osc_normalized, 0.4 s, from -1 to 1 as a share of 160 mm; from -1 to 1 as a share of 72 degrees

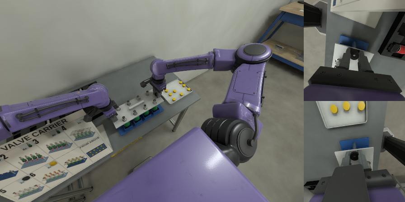R 444 -294 126, 0 0 -100, -100 -7 0, 26. L 440 1 126, 0 0 -100, 99 12 0, 26. Base. Head -33 56. Camera 110 -39 668, 47 -30 -83, -54 -84 0

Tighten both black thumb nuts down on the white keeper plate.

[0.000, 0.000, 0.000, 0.000, 0.000, 0.000, 1.00, -0.002, 0.004, 0.001, 0.000, 0.000, 0.006, 0.12, 0.000, 0.000, 0.000, 0.000, 0.000]
